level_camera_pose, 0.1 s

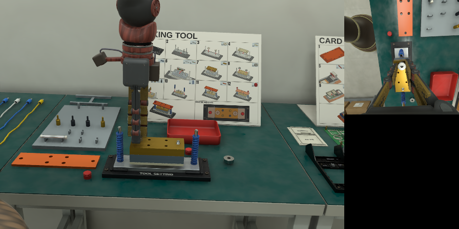R -67 345 708, -1 100 0, 1 0 100, 23. Camera 1246, 2 39 92, 100 -4 0
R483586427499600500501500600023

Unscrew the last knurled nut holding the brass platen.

R483586427500600500501500600033
